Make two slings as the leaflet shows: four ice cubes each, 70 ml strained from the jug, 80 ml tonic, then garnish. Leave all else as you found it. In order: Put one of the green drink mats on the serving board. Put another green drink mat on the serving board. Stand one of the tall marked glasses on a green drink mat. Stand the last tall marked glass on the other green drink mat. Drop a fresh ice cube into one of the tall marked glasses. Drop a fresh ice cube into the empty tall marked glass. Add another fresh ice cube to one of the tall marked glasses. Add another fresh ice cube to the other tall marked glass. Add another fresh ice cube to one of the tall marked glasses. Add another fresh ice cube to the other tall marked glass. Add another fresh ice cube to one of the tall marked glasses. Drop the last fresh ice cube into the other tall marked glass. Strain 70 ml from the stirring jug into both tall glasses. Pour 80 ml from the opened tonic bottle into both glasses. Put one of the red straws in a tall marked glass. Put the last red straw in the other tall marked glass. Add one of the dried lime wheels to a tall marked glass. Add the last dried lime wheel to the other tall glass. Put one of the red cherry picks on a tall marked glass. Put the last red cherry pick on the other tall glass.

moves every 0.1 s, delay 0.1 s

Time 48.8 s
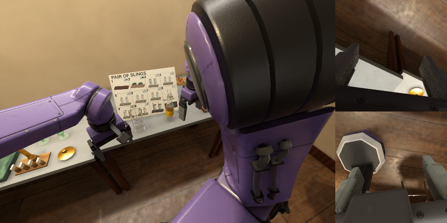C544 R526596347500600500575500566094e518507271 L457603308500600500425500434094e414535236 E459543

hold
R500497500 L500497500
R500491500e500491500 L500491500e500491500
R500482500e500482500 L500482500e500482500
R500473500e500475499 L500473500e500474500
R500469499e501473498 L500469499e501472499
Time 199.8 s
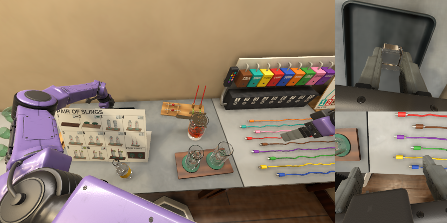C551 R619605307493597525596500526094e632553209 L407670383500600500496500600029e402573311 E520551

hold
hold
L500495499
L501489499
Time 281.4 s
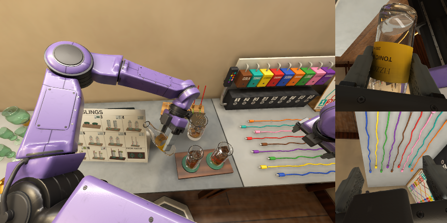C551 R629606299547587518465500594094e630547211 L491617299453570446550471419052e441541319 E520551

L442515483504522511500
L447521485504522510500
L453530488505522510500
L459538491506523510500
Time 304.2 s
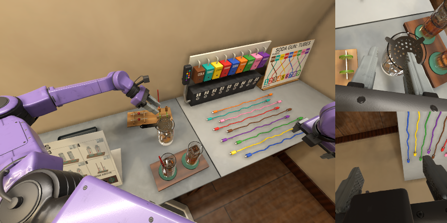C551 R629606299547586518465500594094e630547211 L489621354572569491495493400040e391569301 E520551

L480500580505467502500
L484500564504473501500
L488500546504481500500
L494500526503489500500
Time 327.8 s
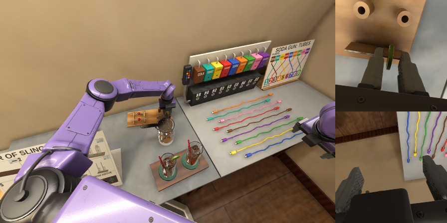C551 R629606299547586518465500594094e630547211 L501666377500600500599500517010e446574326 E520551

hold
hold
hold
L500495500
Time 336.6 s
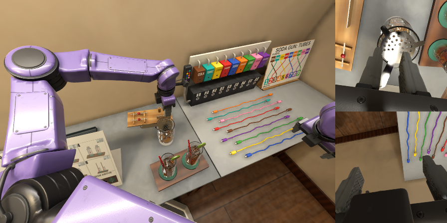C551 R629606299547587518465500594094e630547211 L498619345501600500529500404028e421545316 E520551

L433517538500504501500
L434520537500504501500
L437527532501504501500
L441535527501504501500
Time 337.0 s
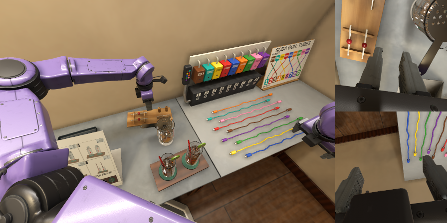C551 R629606299547587518465500594094e630547211 L475625358501600500525499403028e408549311 E520551

L445546520501504501500
L449554515500504500500
L452557511500504500500
L456555508500504500500
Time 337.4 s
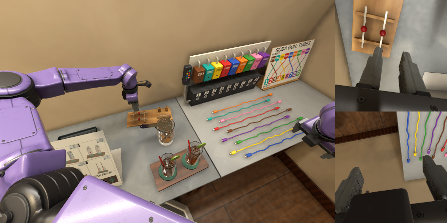C551 R629606299547586518465500594094e630547211 L453642367501600500519500402028e400559308 E520551

L466544506
L476531504501502500500
L487517502
hold
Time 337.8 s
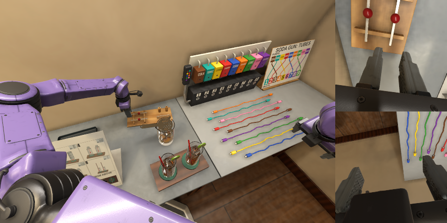C551 R629606299547586518465500594094e630547211 L443655368501600500516499401028e399563308 E520551

hold
hold
L500504500
L501510500500500501500
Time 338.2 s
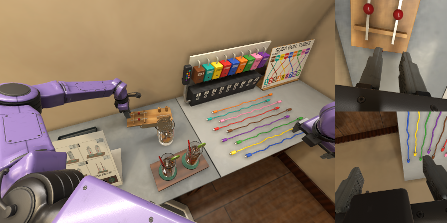C551 R629606299547586518465500594094e630547211 L441657369501600500516500401028e398564307 E520551

L501521499500499501500
L501529498
L501532498
L500529499
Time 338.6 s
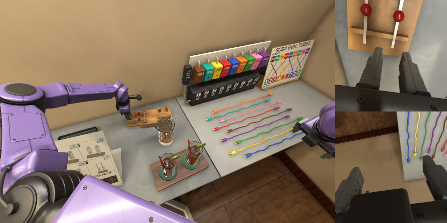C551 R629606299547586518465500594094e630547211 L441663368500600500516500401028e400565309 E520551

L500521499
L500513499
hold
L500502500
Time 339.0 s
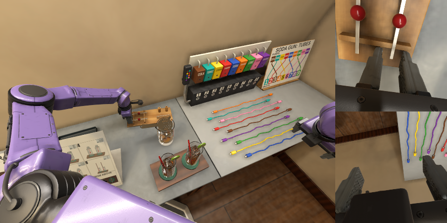C551 R629606299547586518465500594094e630547211 L442671368500600500517500401028e403568311 E520551

hold
L500500500500500500472
hold
hold
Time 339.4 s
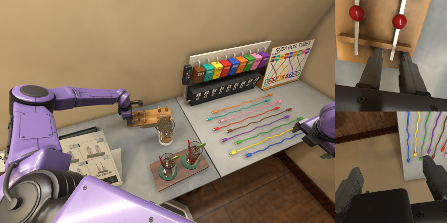C551 R629606299547586518465500594094e630547211 L442672368500600500517500401026e403569311 E520551

hold
hold
hold
L500496500
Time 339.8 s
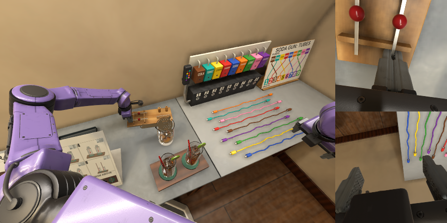C551 R629606299547586518465500594094e630547211 L442672368500600500517500401004e403569311 E520551

L501490499
L507477496
L515464492
L526453485
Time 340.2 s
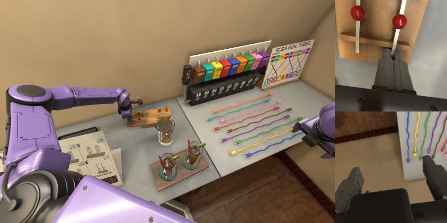C551 R629606299547586518465500594094e630547211 L442669368500600500517500401004e402567310 E520551

L535445481
L538441480499501501500
L536439482499504501500
L529440485499511500500
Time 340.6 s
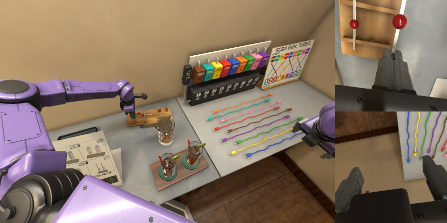C551 R629606299547586518465500594094e630547211 L452651362500600501516501401004e399560308 E520551

L523443487499518500500
L521451482499526500500
L522461474499532500500
L530473461499536500500
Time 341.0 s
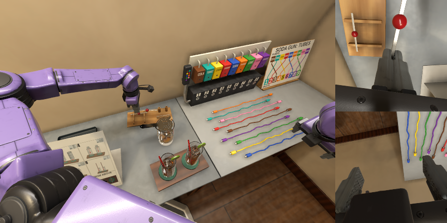C551 R629606299547586518465500594094e630547211 L461632357500600501498501400004e399553306 E520551

L537482449499537500500
L542487441499537500500
L544489438499537500500
L545490437499538500500
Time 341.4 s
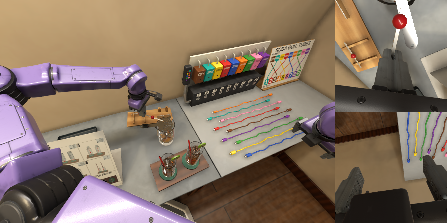C551 R629606299547586518465500594094e630547211 L473624342499600501457500410004e401548305 E520551

L545492437499538500500
L542496438499535500500
L538502441499532499500
L530513449499526499500e530498516
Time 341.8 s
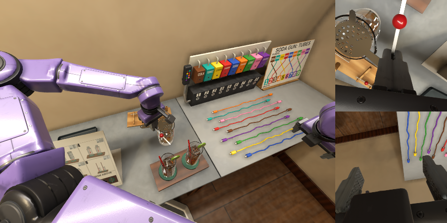C551 R629606299547586518465500594094e630547211 L488621321499600501423500437004e409542309 E520551

L522524459499519499500
L513530473499511499500
L506530485
L502523494
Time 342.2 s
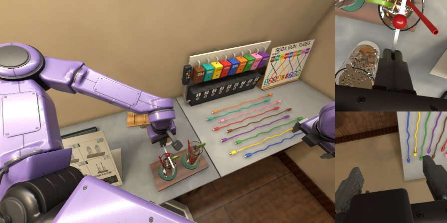C551 R629606299547586518465500594094e630547211 L496627306499600501409499458004e419542314 E520551

L500515498499500499514
hold
L500502500500500500500
hold
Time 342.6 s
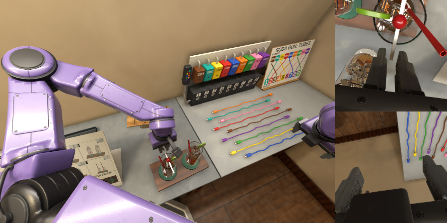C551 R629606299547586518465500594094e630547211 L497634304500600499409500460018e421545316 E520551

hold
hold
L500495500
L499489501
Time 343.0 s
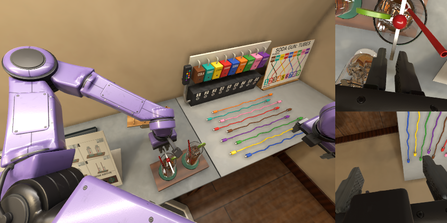C551 R629606299547586518465500594094e630547211 L497634304499600500409499460018e422544316 E520551

L497483508500496500500
L494481518500492500510
L489487537500485499500
L483495555500478499500
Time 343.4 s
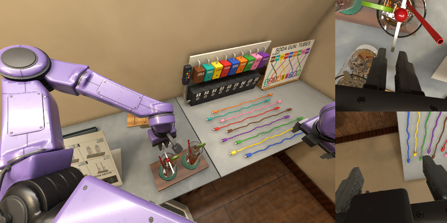C551 R629606299547586518465500594094e630547211 L496629307500600500410500456020e419543314 E520551

L479502567500474500500
L476506572500472500500
L476507573500471501500
L475507574501470501500
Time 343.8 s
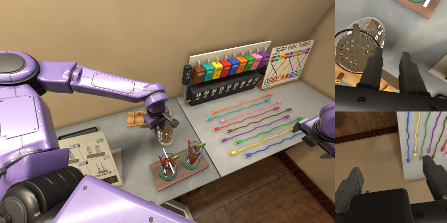C551 R629606299547586518465500594094e630547211 L490628327500600499425500433028e412546312 E520551

L475507574501470501500
L475507573501471500500
L476512570501471500500
L476520566501471500500
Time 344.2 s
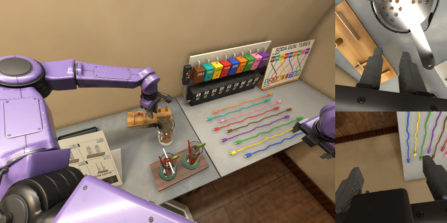C551 R629606299547586518465500594094e630547211 L481631352500600499453499412028e412549313 E520551

L477532559501470501500
L477542553501471501500
L479550546501472500500
L480552539501474500500
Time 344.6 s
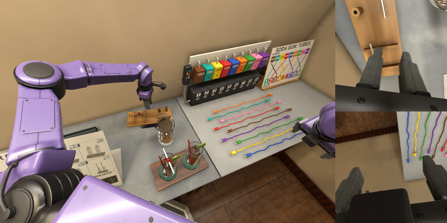C551 R629606299547586518465500594094e630547211 L473640373500600499486499401028e418555318 E520551

L485544529502479500500
L489531520502485500500
L495517511
L498507504501497500500
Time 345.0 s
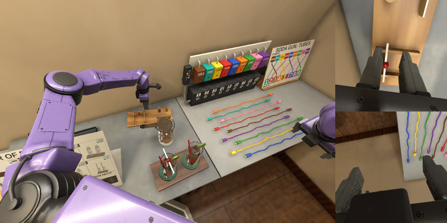C551 R629606299547586518465500594094e630547211 L467656385500600499514499401028e424566322 E520551

L501502501
hold
hold
hold
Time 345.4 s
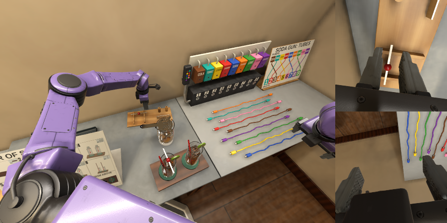C551 R629606299547586518465500594094e630547211 L467657386500600500515500401028e424566322 E520551

L500505499
L500511499500499500500
L500521499
L500529499
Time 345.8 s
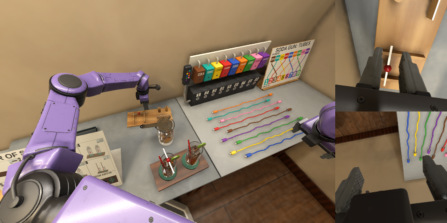C551 R629606299547586518465500594094e630547211 L467658385500600500515500401028e425567322 E520551

L499533499500499500500
L499530499
L500522499
L500513499
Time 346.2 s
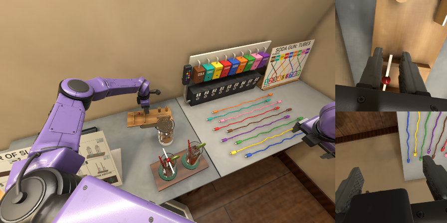C551 R629606299547586518465500594094e630547211 L467669385500600500517500401028e427573323 E520551

L500507499
L500502500
hold
L500500500500500500472
